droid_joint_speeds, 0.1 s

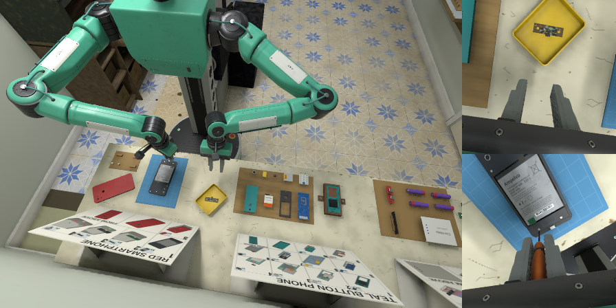R joints 90 13 -108 107 -96 73 119, 456 31 890, -1 0 -100, -41 -91 0, 15. L joints 62 59 -77 130 -127 84 70, 489 241 919, 34 0 -94, -1 -100 0, 31. Torso joints 659. Base. Camera 868 372 1751, -47 -9 -88, -15 99 -2

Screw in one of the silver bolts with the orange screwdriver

[0.03, -0.02, -0.05, -0.01, 0.01, -0.07, -2.20, 1.00, -0.01, 0.00, -0.01, 0.00, -0.01, 0.00, 0.00, 0.72, 0.006, 0.000, 0.000, 0.00]
